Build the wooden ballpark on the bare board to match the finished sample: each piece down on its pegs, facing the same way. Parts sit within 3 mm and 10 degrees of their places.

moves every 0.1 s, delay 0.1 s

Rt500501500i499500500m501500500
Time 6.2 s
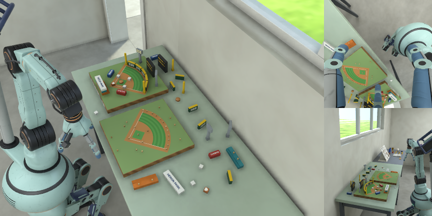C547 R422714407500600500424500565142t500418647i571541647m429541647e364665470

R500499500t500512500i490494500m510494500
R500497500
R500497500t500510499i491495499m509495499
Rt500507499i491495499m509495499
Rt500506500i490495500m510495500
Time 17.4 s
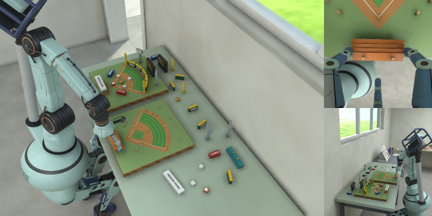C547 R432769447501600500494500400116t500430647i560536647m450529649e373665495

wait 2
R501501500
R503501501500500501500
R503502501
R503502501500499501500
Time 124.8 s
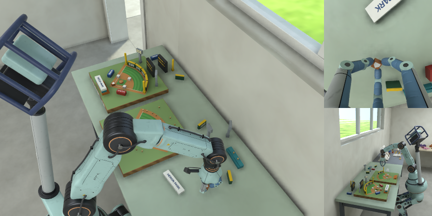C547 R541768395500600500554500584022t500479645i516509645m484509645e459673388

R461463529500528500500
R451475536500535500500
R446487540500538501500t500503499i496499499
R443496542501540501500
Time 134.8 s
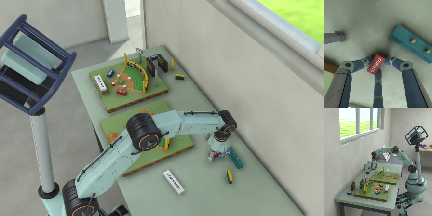C547 R557779436498600506537506407029t500476647i518511647m481512647e480692403

Rm505496499
hold
Rt500505498i496497498m502498498
Rt500509497i492495497m506496497
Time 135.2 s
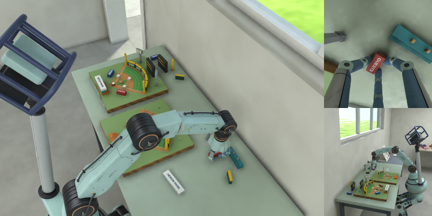C547 R557779436498600506537506407027t500475647i518511646m485510647e480692403

Rt500511496i491494496m507494496
Ri494495497
Ri495495497m506494496
Rt500509497i496495498
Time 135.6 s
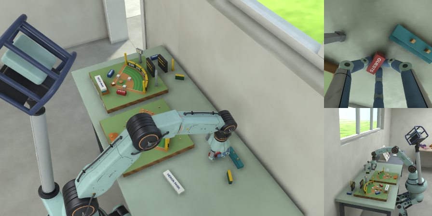C547 R557779436498600506537506407021t500476647i513510644m488510645e480692403

Rm504494497
R500499500
R500496500
R500490500
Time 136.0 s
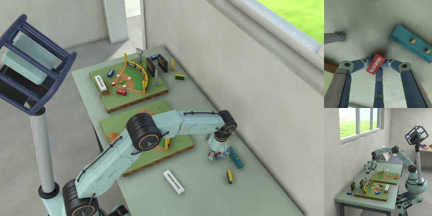C547 R557778436498600506537506407020t500476647i511510644m490510644e480692403

R499477500
R496464500500497500500
R488455501500490500500
R478453502499482499500
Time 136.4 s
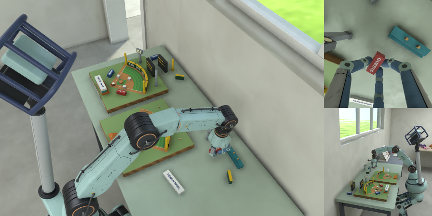C547 R555767436498600506540506409020t500476647i511510644m490510644e476688401

R466455503499473499500
R457461503499466499500
R452474503498461499500
R450487504498459499500
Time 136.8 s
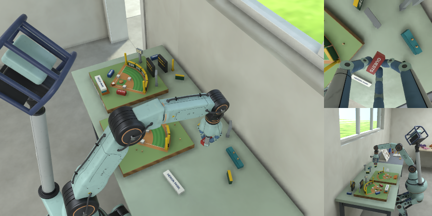C547 R537748438499600503580503440020t500476647i511510644m490510644e460676398

R451496504498459500500
R452499504498460501500
R453500505498459501500
R454500506499459501500
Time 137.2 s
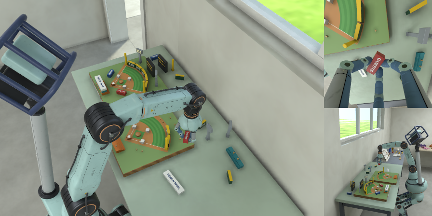C547 R519747439499600500599501488020t500476647i511510644m490510644e446668393

R455500507499459501500
R456500507499459501500
R457500507498460502500
R456500506498461503500
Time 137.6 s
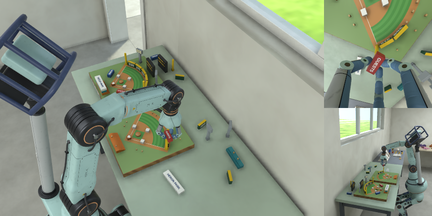C547 R499747442500600497588502548020t500476647i511510644m490510644e436665387

R455502505498461503500
R456505504499462502500
R462514503499469502500
R470523501499478502500
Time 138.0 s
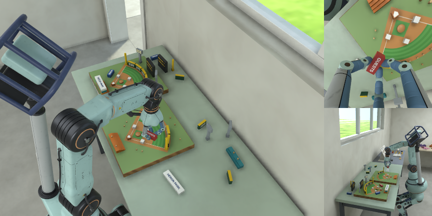C547 R480749444500600494548505588020t500476647i511510644m490510644e431663380

R479531499499487502500
R487534497500495502500
R491532497
R492526497500500500500
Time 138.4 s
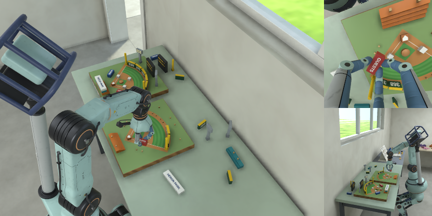C547 R472763443498600493532507594020t500476647i511510644m490510644e432663381

R494516497
R497508498
hold
R500501500
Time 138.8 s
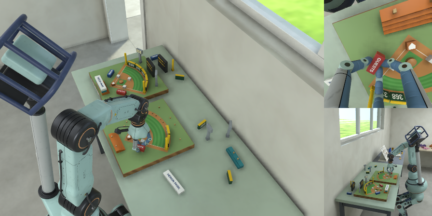C547 R470769442499600493532507594020t500476647i511510644m490510644e432663382

hold
hold
R500501500500500501500
R500502501499500502500
R500502501499500503500
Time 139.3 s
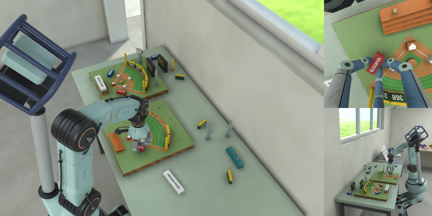C547 R470770442497600492532508594020t500476647i511510644m490510644e433664383

R500502501499501503500
R500502500
R500503500
R500503500
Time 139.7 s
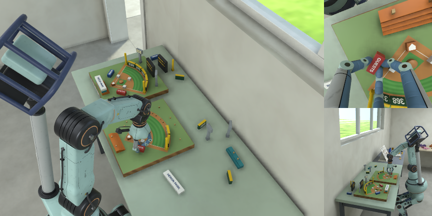C547 R470771442495599491533510594020t500476647i511510644m490510644e434664385

R500503500
R500503500
R500503500
R500503500
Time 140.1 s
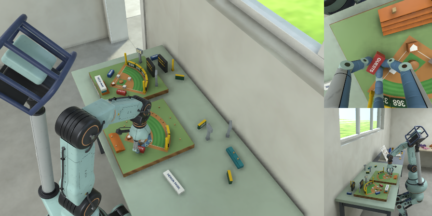C547 R470772442495599491533510594020t500476647i511510644m490510644e434664385

R500503500
hold
hold
hold
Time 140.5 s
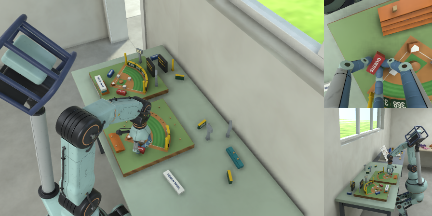C547 R470773442495599491533510594020t500476647i511510644m490510644e434664386

Rt500507497i499496499m502495499
Rt500501498i506500500m494500500
R500499500t500493499i514505502m485505502
Rt500491500i517507502m482507502
Rt500492501i514506502m484507502
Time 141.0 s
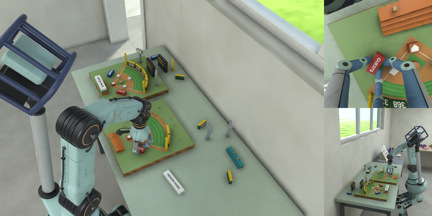C547 R470772442495599491533510594039t500470646i523513646m478513646e434664385

Ri507503501m493503501
Rt500499500i502501500m498501500
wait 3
R500496500
R501490501500499500500t500505500i496498500m505497500
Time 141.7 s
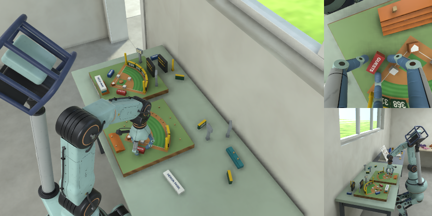C547 R470772442495599491533510594051t500467647i529516646m471517647e434664385

R505477503500498500500
R512466506500495500500i496498500
R525459513501490500500t500503499i497498499m504498499
R537461519501485500500t500507498i492496498m508496497
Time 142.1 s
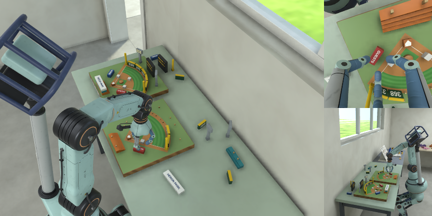C547 R473761444495600491527510596041t500472647i525514646m476514647e433664384

R546472525501481500500t500501500i499500500m499500500
R551485528501479499500t500498501m497501501
R554495529501478499500
R554499528501478499500
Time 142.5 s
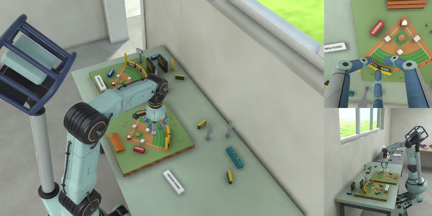C547 R496750457498600492495508600038t500473647i523514646m476513646e444669397

R554501528501478499500
R554502529501478498500
R554502529501478498500
R554502528501478499500
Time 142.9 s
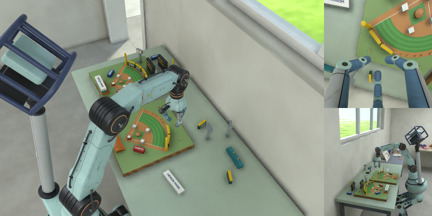C547 R517750467501600493467507594039t500472647i523514646m476513647e459681411

R552503528501478499500
R550505527501480498500
R541511522501483498500
R530519516501487499500
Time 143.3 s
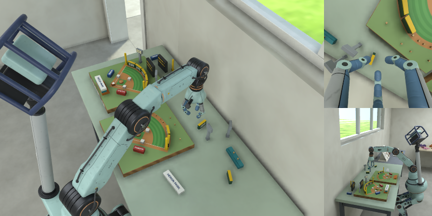C547 R540752480504600494438507578039t500472647i523514646m476513647e475702425

R517526509500493499500
R508532505500497499500
R502531502
R500526500
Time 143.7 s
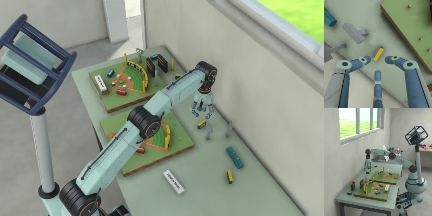C547 R545762482505600495433507574039t500472647i523514646m476513647e478709427

R500517500
R500508500
R500503500
hold
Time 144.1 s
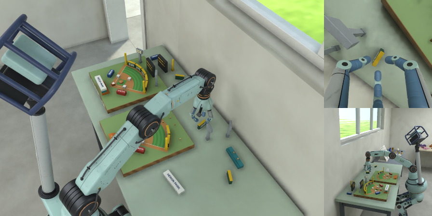C547 R545769482505600495433507574039t500472647i523514646m476513647e478708427

hold
hold
R499502501
R499504501
R499509501
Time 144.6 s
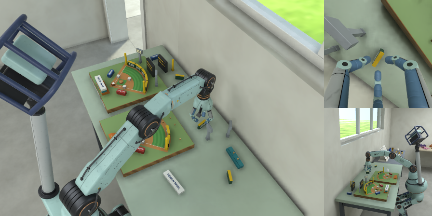C547 R545770482505600495433507574039t500472647i523514646m476513647e478708427

R499515501500499500500
R499517501
R500516500t500504500i497498501m504498500
R500511500t500504499i497498499m504498499
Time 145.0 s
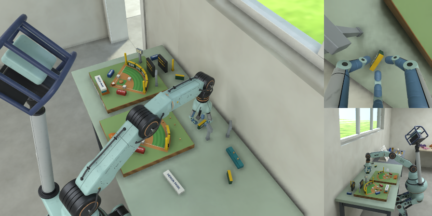C547 R544776483505600495432507573039t500472647i523514646m476513647e478708427

R500506500t500503500i498498500m503499500
Rt500503499i497498499m504498499
R500501500t500499500i501500500m499500500
Rt500503499i496498499m504498499
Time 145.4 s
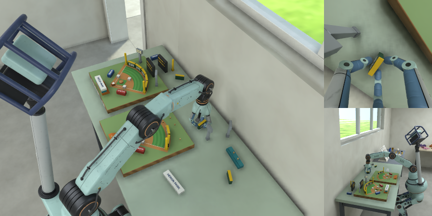C547 R544778483505600495432507573031t500476646i520512646m480511646e478708427

Rt500503501i497498501m503498501
hold
Rt500504501i497498501m503498501
Rt500505500i496498500m505497500
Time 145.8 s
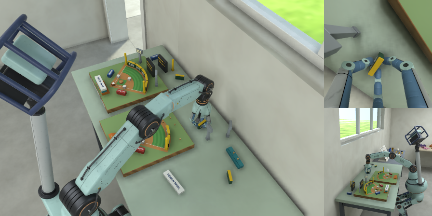C547 R544778483505600495432507573023t500480647i517510647m483509647e478708427

Rt500506500i495497500m505497500
Rt500501500i495497500m505497500
Ri495497499m500500499
Ri494496499
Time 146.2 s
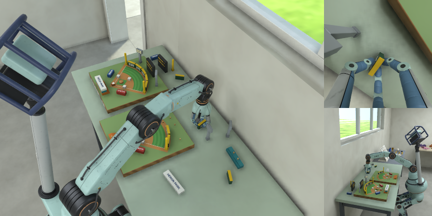C547 R544778483505600495432507573016t500482648i512508647m487508647e478708427

Ri495496499
Rt500505498i498498498m504497498
Rt500509496i495496496m509495496
Rt500511495i493495495m511493495
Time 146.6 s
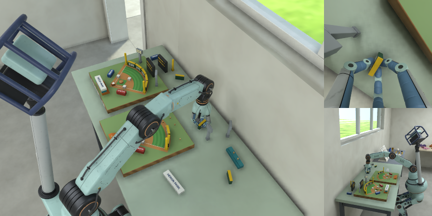C547 R544778483505600495432507573012t500483647i509507646m490507645e478708427

Ri494494496m507494497
Ri495493496m502494498
Ri496493497
Rt500509496
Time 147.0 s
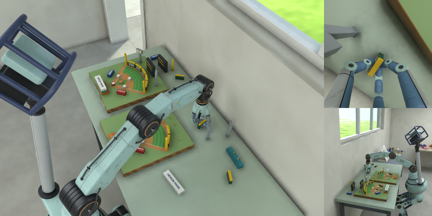C547 R544778483505600495432507573008t500483647i507506645m493507645e478708427

R500499500i497492497
R500495500
R500490500
R499478500500501500500i498492497m501494499
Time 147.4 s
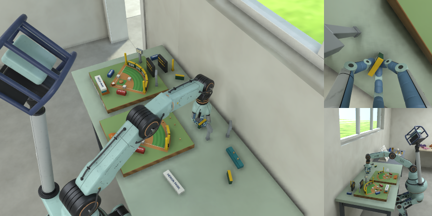C547 R544775483505600495432507573008t500483647i507506645m493506645e478708427

R497467500500503500500
R492466499500510500500
R485473499500518500500
R477484499501528501500i498492497m500494498
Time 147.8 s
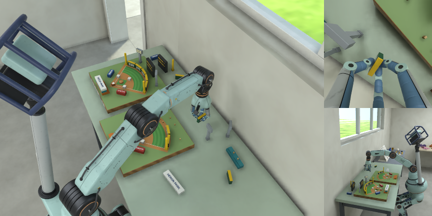C547 R541763483505600495444507583008t500483647i507506645m493506645e475704426

R470493498501536501500
R467498497501540501500
R465500497500542501500
R466500498500541501500m499493499
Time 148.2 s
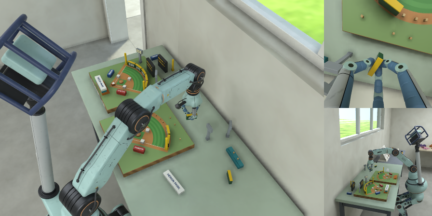C547 R525761481500600495505505600009t500482647i507506645m492506645e467693422

R466500498500542501500
R465499498499542501500
R465499498499542501500i494495496m506496496
R467500498498541501500
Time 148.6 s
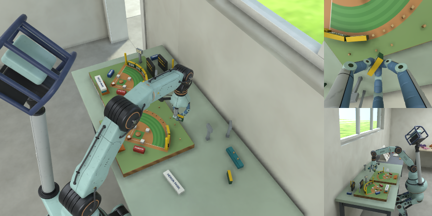C547 R512761481497600495556506583008t500482647i507506645m492506645e460685418

R469500498498539501500
R474500499498532501500
R481500499499523501500
R489501499499514501500
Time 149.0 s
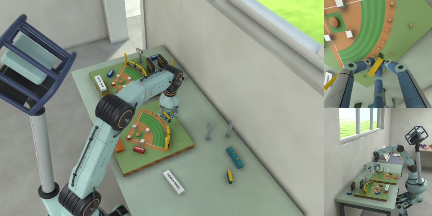C547 R501761480494600495588508547008t500483647i507506645m493506644e455680415

R496504499500506501500
R499511500
R500516500
R500514500m504494497
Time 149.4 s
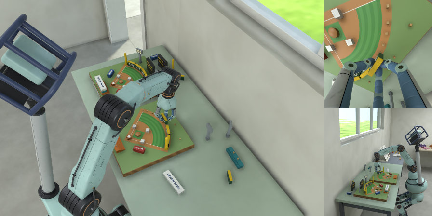C547 R499766480492600495590509543008t500483647i507506645m493506644e455681415

R500509500
R500504500
hold
R500500500
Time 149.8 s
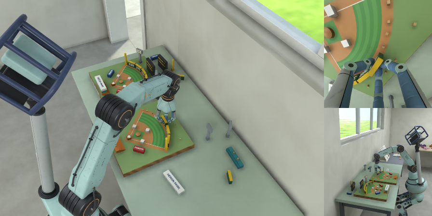C547 R499768480492600495590509543008t500483647i507506645m493506644e455681415

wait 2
R500501500499500500500
hold
R501502501499500500500
R501502501499500501500
R501502500
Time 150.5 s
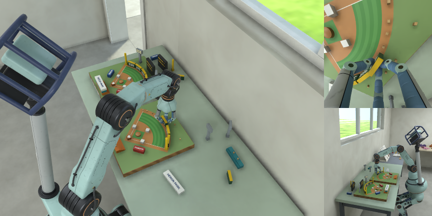C547 R500769480492600494590510543008t500483647i507506645m493506644e456682417

R500503500
R500503500
R500503500
R500503500
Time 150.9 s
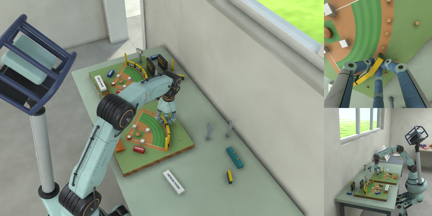C547 R500770480492599494590510543008t500483647i507506645m493506644e456682417

R500504500
R500504500
R500503500
hold
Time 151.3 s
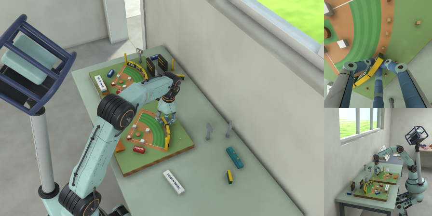C547 R500771480492599494590510543008t500483647i507506645m493506644e457683417

hold
hold
Rt500505498i498497498m502497499
Rt500501500i499500500m501500500
Rt500498500i502501500m498501500
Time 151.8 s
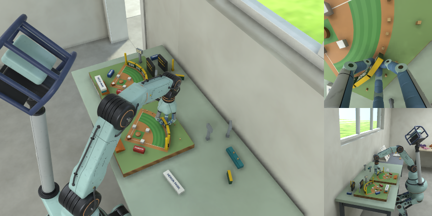C547 R500772480492599494590510543009t500482647i507507645m493507645e456683417

Rt500496500i504502500m496502500
Rt500490499i513506500m488506500
Rt500490499i514506501m486506501
Rt500496500m489504502
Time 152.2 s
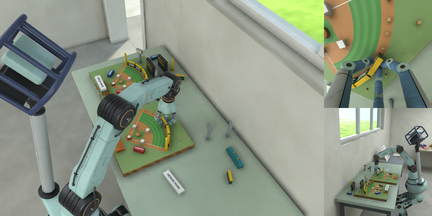C547 R500771480492599494590510543029t500473647i517511645m483511645e456683417

Ri506502501
hold
Rt500501500
Rm499500500
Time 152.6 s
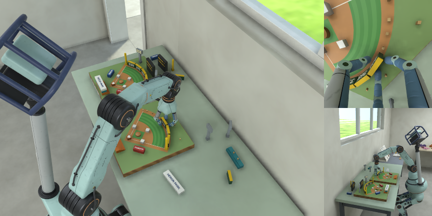C547 R500771480492599494590510543037t500473647i522513646m477513646e456683417

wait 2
R500495500
R500489499t500499499i502501500m499501500
R504479496
R510472491500501499500t500499500
R520476480500503499500
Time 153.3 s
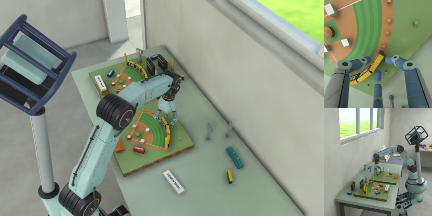C547 R501765479492599494590510542039t500473646i524514646m477514646e456681415

R529486469500505500500
R538494461500506500500
R542498456500507499500
R544500455500507499500
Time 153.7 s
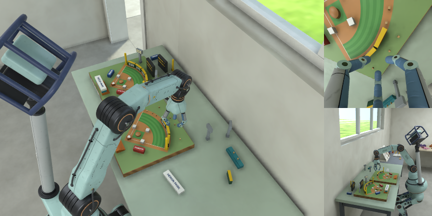C547 R517759462492600495594509534040t500472647i524514646m476514647e459679408

R543500455500507499500
R544501455500507499500
R543500455500507499500
R543500456500507499500
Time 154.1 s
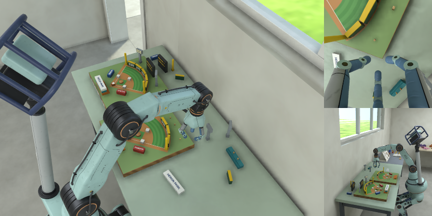C547 R536759443492600497597508524040t500472647i524514646m476514647e466681403

R542501456500507499500
R542501456500507499500
R543500455500507499500
R543500456500506499500
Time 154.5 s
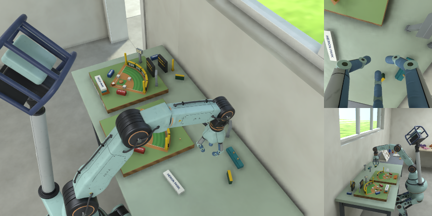C547 R552759426492600498599508515040t500472647i524514646m476514647e477687398

R540501458500506499500
R532501466500505499500
R524502475500504499500
R514506487
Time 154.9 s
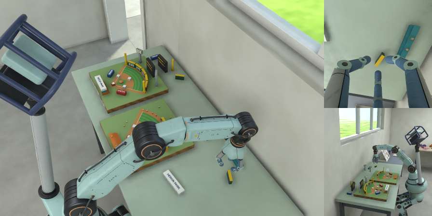C547 R568760409493600500600507506040t500472647i524514646m476514647e488696393

R506512495500501499500
R501518499
R499520500
R500516500
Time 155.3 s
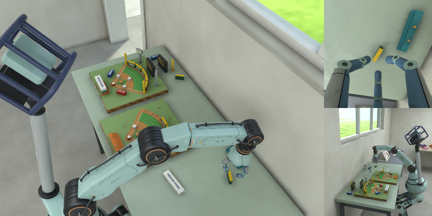C547 R570765407494600500600506506040t500472647i524514646m476514647e489697392

R500509500
R500504500
hold
hold
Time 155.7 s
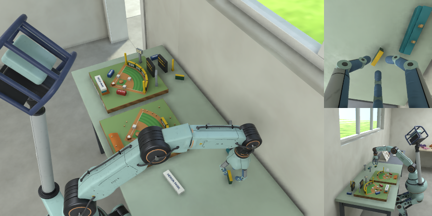C547 R570769407494600500600506506040t500472647i524514646m476514647e489698392

hold
hold
R500500500500500501500
hold
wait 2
